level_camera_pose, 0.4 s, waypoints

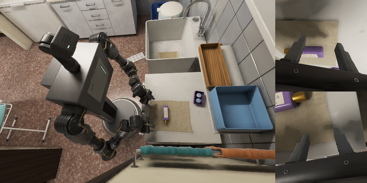R -11 981 137, 47 88 -1, -2 0 -100, 50. L -5 982 326, 43 88 -19, 39 0 92, 61. Base. Camera 1042, -11 91 40, 99 12 0
R497745284547588499498500400050 L499745332543588481539500592061 B500500500

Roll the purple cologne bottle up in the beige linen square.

R498757285 L501757331543588481539500592051
